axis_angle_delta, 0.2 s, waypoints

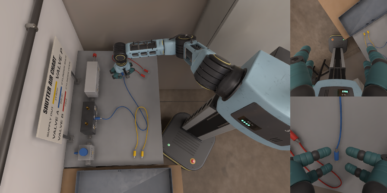R 73 -625 906, 2 2 -100, 86 -51 0, 24, tips 19 -20 109, 19 20 109, -19 20 109, -19 -20 109. L 410 -13 1366, 0 0 -100, 0 -100 0, 112, tips 19 66 131, 19 -66 131, -19 -66 131, -19 66 131. Base. Camera 444 -291 1847, -33 -15 -93, -56 83 6

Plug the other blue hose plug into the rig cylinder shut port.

right position: -0.4 -0.1 -1.8; rotation: -0.11 0.26 -0.96 1.5; gripper: 2.4; thumb: 0.0 0.0 0.0; index: 0.0 0.0 0.0; middle: 0.0 0.1 0.0; ring: 0.0 0.0 0.0
left position: 0.0 0.0 0.0
